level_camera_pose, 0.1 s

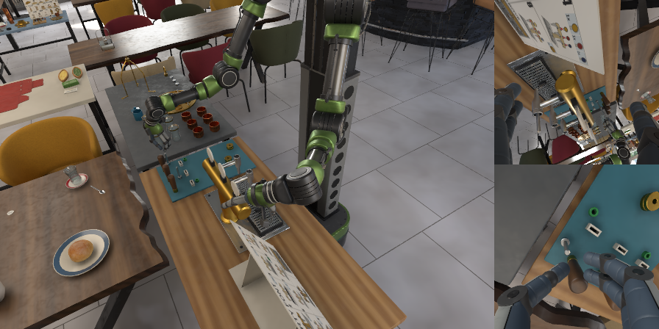R -489 891 1190, 15 99 -6, 91 -16 -37, 16, tips 0 -17 145, 12 17 146, -12 15 147. L -53 710 614, -37 84 40, -93 -35 -11, 126, tips 0 75 146, 12 -74 147, -12 -74 147. Base. Camera 1003, -5 66 75, 100 8 0
R378723548515599494591484463016t500500500i500500500m500500500 L487677404463584540407465489126t500500500i500500500m500500500 B500500500

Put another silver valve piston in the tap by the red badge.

R376727549514599494591485462016 Lt500500499m500499500
